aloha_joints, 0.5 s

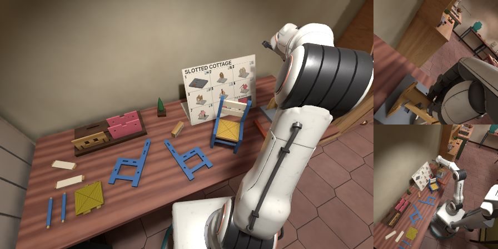R joints 27 22 88 -60 61 53, 603 -408 215, -7 -10 -99, 26 -96 8, 0, tips 22 55 176, 35 76 178, 9 76 178, -14 61 79, -31 59 72. Torso joints 485. Base. Camera 17 147 726, 63 -7 -78, -10 -99 0
[0.473, 0.383, 1.536, -1.050, 1.057, 0.917, 0.00, 0.022, 0.055, 0.176, 0.035, 0.076, 0.178, 0.009, 0.076, 0.178, -0.014, 0.061, 0.079, -0.031, 0.059, 0.072, 0.485, 0.000, 0.000, 0.000]

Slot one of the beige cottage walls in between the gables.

[0.481, 0.428, 1.483, -1.012, 1.093, 0.855, 0.00, 0.022, 0.089, 0.161, 0.030, 0.060, 0.171, 0.008, 0.058, 0.169, -0.015, 0.062, 0.079, -0.030, 0.059, 0.073, 0.485, 0.000, 0.000, 0.000]
